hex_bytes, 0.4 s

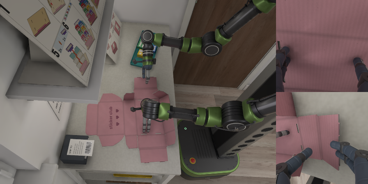R 112 950 729, 2 95 -30, -8 30 95, 42, tips 0 -29 145, 12 25 146, -12 36 148. L 104 1007 498, 0 100 -1, -8 1 100, 126, tips 0 75 146, 12 -74 147, -12 -74 147. Base. Camera 1823, 6 83 55, 100 -7 0

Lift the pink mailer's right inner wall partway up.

7F36A37D9800800800B988008008008008188088007B87ED7FC8017FD800800800119800800800800800800800800800800800800
